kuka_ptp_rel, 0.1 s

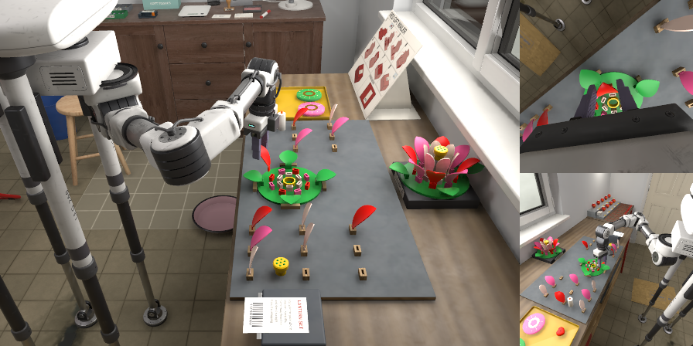R joints 59 99 -80 130 107 -91 -85, 581 55 109, -6 3 -100, 38 92 1, 36. Torso joints 532. Base. Camera 628 -945 733, -4 82 -57, 100 3 -3

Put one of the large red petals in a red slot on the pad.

GRIP(33.4)
